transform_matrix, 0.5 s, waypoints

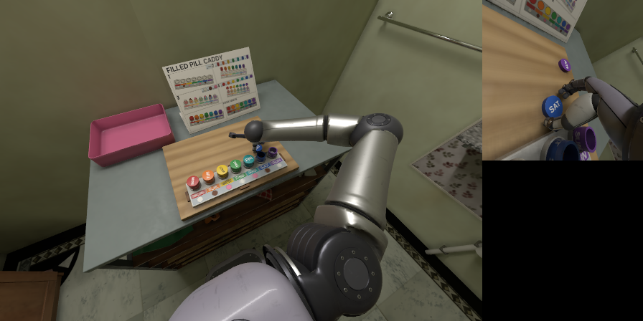R 495 -299 49, 0 1 -100, 64 -77 -1, 53, tips 13 6 105, 20 72 105, 5 72 105, -8 34 55. Base. Head -26 55. Camera 115 -34 590, 51 -25 -82, -44 -90 0
matrix: 0.769 0.639 -0.003 0.495 0.639 -0.769 0.007 -0.299 0.002 -0.008 -1.000 0.049; gripper: 0.053; thumb: 0.013 0.006 0.105; index: 0.020 0.072 0.105; middle: 0.005 0.072 0.105; ring: -0.008 0.034 0.055
base: 0.000 0.000 0.000
head: -0.456 0.960

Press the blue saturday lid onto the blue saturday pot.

matrix: 0.769 0.639 -0.003 0.495 0.639 -0.769 0.007 -0.300 0.002 -0.007 -1.000 0.037; gripper: 0.037; thumb: 0.013 0.014 0.105; index: 0.020 0.062 0.105; middle: 0.005 0.062 0.105
